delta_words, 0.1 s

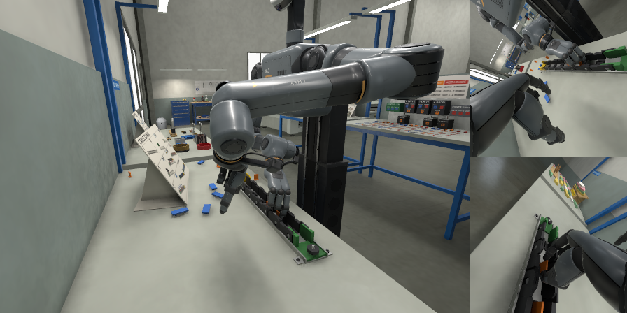R 124 371 660, -15 99 -7, 10 -6 -99, 10, tips 16 28 123, 25 66 125, 6 44 69, -13 41 61. L -22 244 512, -27 95 13, -21 7 -98, 54, tips 17 1 123, 28 -94 125, 6 -44 75, -13 -40 66. Base. Camera 410, -1 27 96, 100 3 0

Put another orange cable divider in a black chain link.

R right 0 open 7t500494500i500505500m500500503r500499503 L open 1t500500500i499500500m500500500r500500500 B500500500
